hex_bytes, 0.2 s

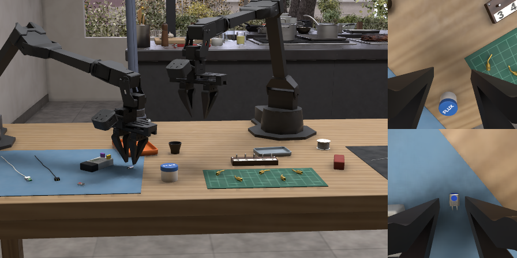R -164 389 1311, -4 100 3, 82 5 -58, 24. L 11 275 1334, 0 100 -3, 85 -2 -53, 35. Camera 413, 0 23 97, 100 0 0

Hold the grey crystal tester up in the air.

7F87DD70B7E28136D27E37EF7FE80E8027E87EF774
